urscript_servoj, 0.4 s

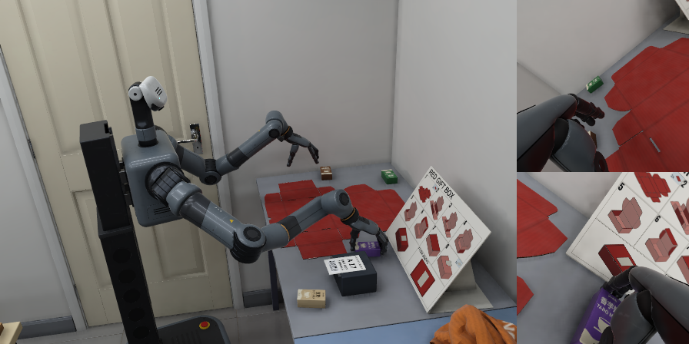R joints 37 53 -40 85 32 -66 59, 688 -350 809, 0 0 -100, 92 -39 0, 82, tips 16 0 124, 29 101 125, 6 95 125, -17 93 121. L joints 40 13 -12 94 15 -92 15, 673 149 934, 1 2 -100, -98 18 -1, 96, tips 17 13 122, 29 -106 123, 6 -107 125, -18 -107 121. Torso joints 582. Base. Camera -36 -1530 1770, 26 86 -43, 94 -33 -8
servoj([0.6438, 0.9209, -0.7022, 1.4909, 0.5627, -1.1583, 1.0319]) # right
rq_move(38) # right
set_thumb([0.016, 0.000, 0.124]) # right
set_index([0.029, 0.101, 0.125]) # right
set_middle([0.006, 0.095, 0.125]) # right
set_ring([-0.017, 0.093, 0.121]) # right
servoj([0.7066, 0.2320, -0.2088, 1.6428, 0.2565, -1.6028, 0.2603]) # left
rq_move(0) # left
set_thumb([0.017, 0.013, 0.122]) # left
set_index([0.029, -0.106, 0.123]) # left
set_middle([0.006, -0.107, 0.125]) # left
set_ring([-0.018, -0.107, 0.121]) # left
set_torso([0.582])
set_base([0.000, 0.000, 0.0000])

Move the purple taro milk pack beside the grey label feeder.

servoj([0.6405, 0.9978, -0.6799, 1.4823, 0.6638, -1.0957, 0.9173]) # right
rq_move(78) # right
set_thumb([0.019, 0.022, 0.125]) # right
set_index([0.027, 0.093, 0.127]) # right
set_middle([0.006, 0.088, 0.125]) # right
set_ring([-0.017, 0.094, 0.121]) # right
servoj([0.7074, 0.2322, -0.2088, 1.6425, 0.2566, -1.6036, 0.2602]) # left
set_index([0.029, -0.106, 0.124]) # left
set_base([0.000, 0.000, -0.0002])
